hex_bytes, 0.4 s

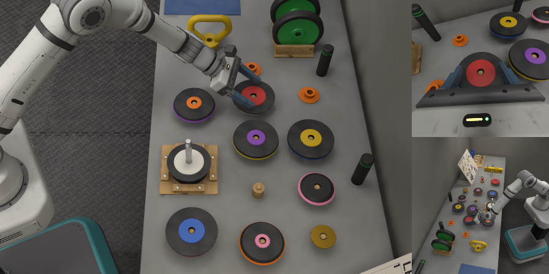R 134 1121 906, 79 58 -19, -24 0 -97, 80. Camera 2041, 0 83 56, 100 0 0

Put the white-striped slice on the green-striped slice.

7C780082D800800800456
